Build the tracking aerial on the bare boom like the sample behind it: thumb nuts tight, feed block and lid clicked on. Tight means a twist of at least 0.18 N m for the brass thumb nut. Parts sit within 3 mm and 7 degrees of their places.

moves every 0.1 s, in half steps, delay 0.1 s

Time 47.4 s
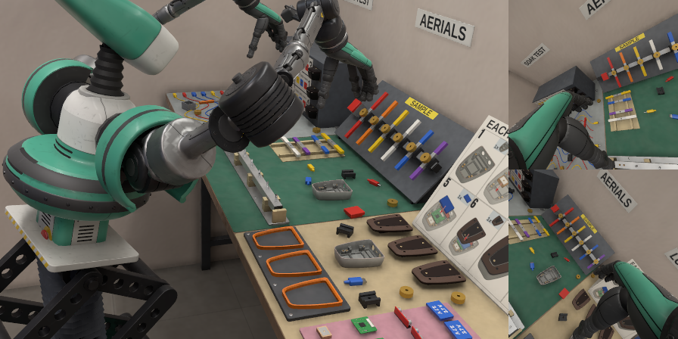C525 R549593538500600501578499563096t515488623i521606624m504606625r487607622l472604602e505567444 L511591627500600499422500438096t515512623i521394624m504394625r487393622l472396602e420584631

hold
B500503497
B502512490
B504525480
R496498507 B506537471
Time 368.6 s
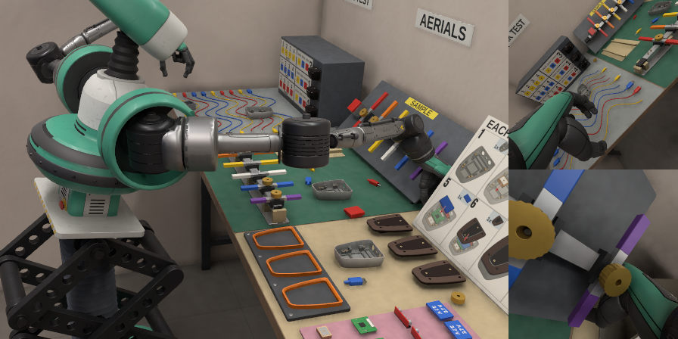C525 R618665558500599488600500503034t515522624i524571626m506571625r490540566l479539560e529606507 L439627696500600501400500494050t515486625i524421625m507420625r490460566l479461559e353610651

R500504500
hold
hold
Rt500505500i500494500m500496500
hold
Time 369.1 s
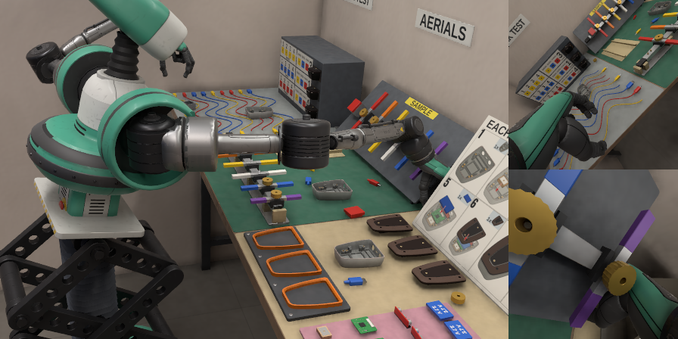C525 R618666558501599488600500503034t515522624i524571626m506571625r490540566l479539560e529607507 L439627696500600501400500494050t515486625i524421625m507420625r490460566l479461559e353610651

Rt500505500i500494499m500496500
Rt500504500i500493499m500496500
Rt500504500m500496500
Rt500504500i500496500m500495500
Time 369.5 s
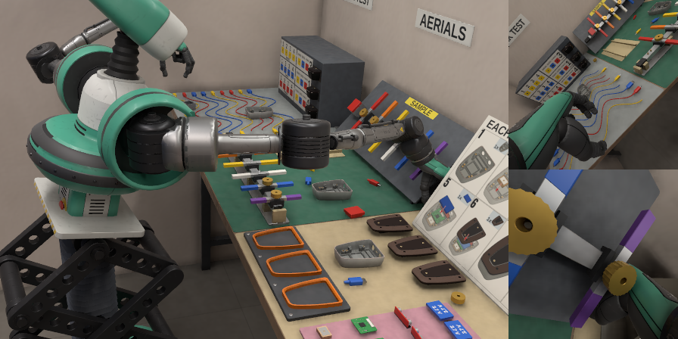C525 R618666558501599488600500503021t515528624i524563625m506566625r490540566l479539560e529607507 L439627696500600501400500494050t515486625i524421625m507420625r490460566l479461559e353610651

Rt500501500i499500500m500500501
Rt501508498i499497499m500498499r500500499l500500499
Rt501515495i499494498m500494497r500500497l500500497
Rt502520493i499490497m499491496
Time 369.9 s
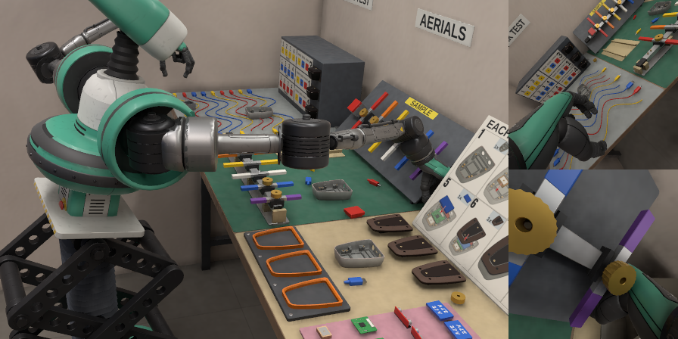C525 R618666558501599488600500503019t515529624i524562625m506564625r490540566l479539559e529607507 L439627696500600501400500494050t515486625i524421625m507420625r490460566l479461559e353610651

R500500500r500500497l501500497
Rt501518494i498489497m499490496r500500497l501501498
R500496500t501514496i498491498m500491497l501501498
R500490500t500511497i498493498m501493497r500500497l500500498
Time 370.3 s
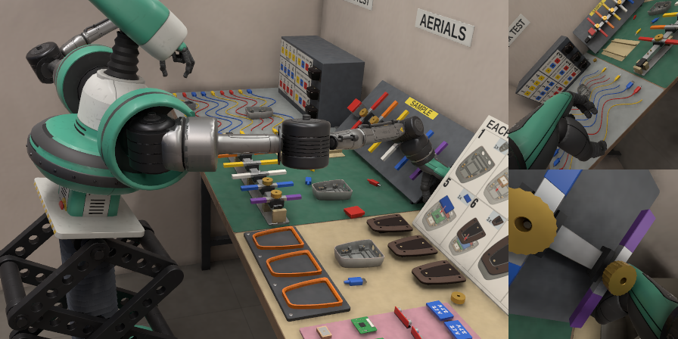C525 R618666558501599488600500503017t515531624i524562625m505564625r490540562l479540556e529607507 L439627696500600501400500494050t515486625i524421625m507420625r490460566l479461559e353610651

R495482502t500512497l500500498
R490476503r500501497l500500498
R482474502l500501498
R468476501e501476468
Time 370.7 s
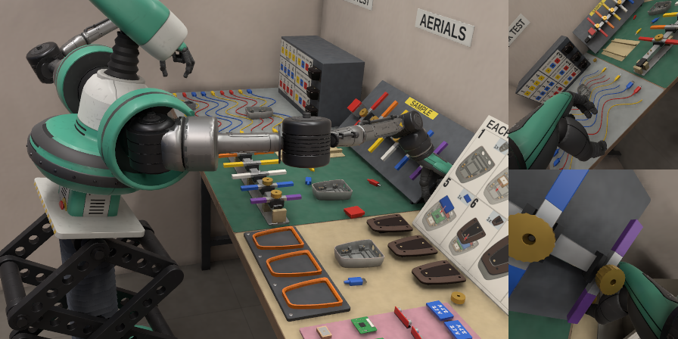C525 R617662558501599488600500503018t515530624i523561625m507564625r490541558l479540553e529605505 L439627696500600501400500494050t515486625i524421625m507420625r490460566l479461559e353610651

R455478500t501514496m499494498r499501498l500501499e499472457
R446478495t501515496m499493498l500501499
R439476492t501517495i499492497m499492497
R432474487t502519494i499491497r500501499
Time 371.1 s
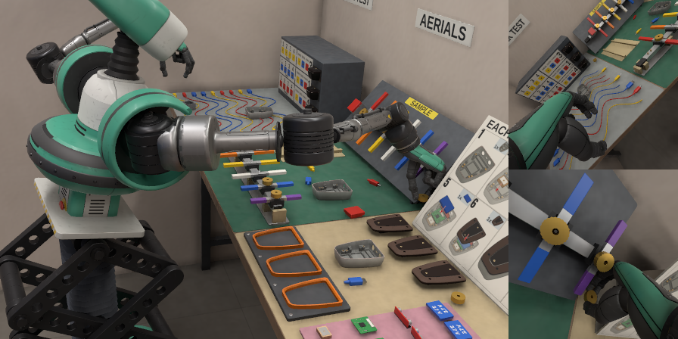C525 R607657558501599488600499503017t515530624i523561625m506564625r490542556l478542551e529600497 L439627696500600500400500494050t515486625i524421625m507420625r490460566l479461559e354610651

R425472484m500491496
R418472479
R410470485e485482445
R400470494e485476460
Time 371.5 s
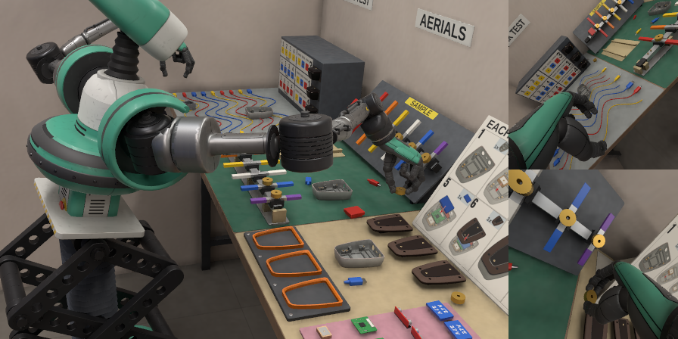C525 R591652554502599488600499503017t515530624i524561625m506563625r490542556l478542551e527597484 L439627696500600500400500494050t515486625i524421625m507420625r490460566l479461559e354610651

R396470509
R395472522
R395476533499502504500
R398476542
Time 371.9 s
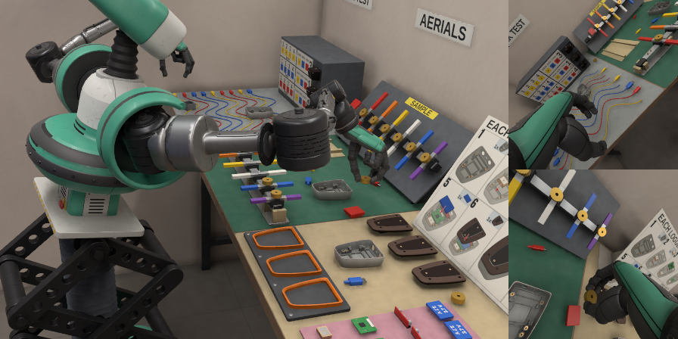C525 R569646557501599488600499503017t515530624i524561625m506563625r490543556l478542551e524593477 L439627696500600501400500494050t515486625i524421625m507420625r490460566l479461559e353610651

R402478548e507478539
R403480553e506472552
R403482557
R406480561500502500500
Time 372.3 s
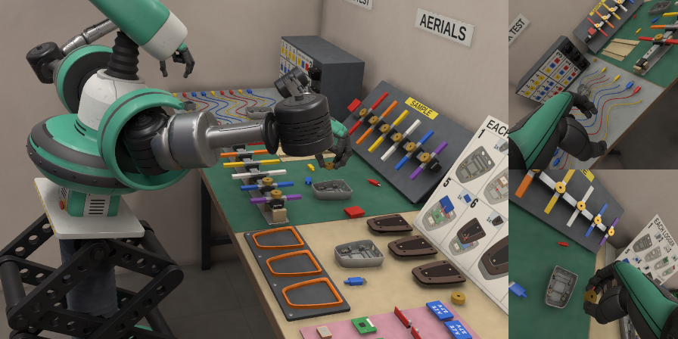C525 R548642567501599488600500502017t515530624i524561625m506563625r490543556l478542551e525589484 L439627696500600501400500494050t515486625i524421625m507420625r490460566l479461559e353610651

R410486562
R416488564e498480583
R423490563e485460580
R426492559e478458579
